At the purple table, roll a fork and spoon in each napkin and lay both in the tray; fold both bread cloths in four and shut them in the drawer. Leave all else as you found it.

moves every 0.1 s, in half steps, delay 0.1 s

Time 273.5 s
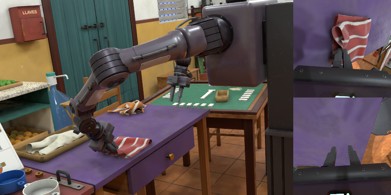C513 R522612674469591471581508441030e611516678 L454627574537575556541433562002e470532485

hold
hold
hold
hold
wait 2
L498496493
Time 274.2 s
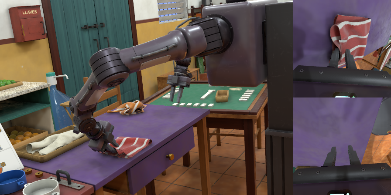C513 R522612674469591471581508441030e611516678 L454627574537575556541433562015e470531485

L494494487
L487492478
L483488470
L483482470497498501500
L484478475494498504503
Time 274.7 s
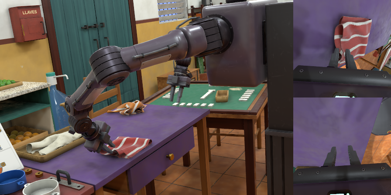C513 R522612674469591471581508441030e611516678 L450625569536575556541434563015e471530483

L483470481489500507500
L485464488486502510504
L486462491483500511500
L490466492484500509500
L492472493489500507500
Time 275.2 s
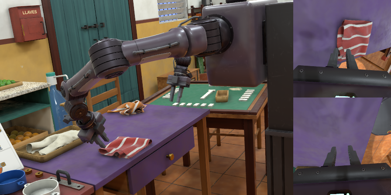C513 R522612674469591471581508441030e611516678 L446616565530584546545445570019e471525480

L496480494492500504500
hold
hold
hold
hold
R499498497500502500500 L501498504500494500500
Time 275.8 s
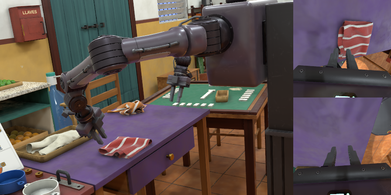C513 R522612674469591471581508441030e611516678 L444613564528586542547450573019e471523481

R493498495501506498500 L500496511498488499503
R486498491501508496500 L501494515496480499500
R481496489503510497500 L501494520494474498504
R479494488504512495500 L503496522492470497500
R479494488502514494500 L503494527492468497506
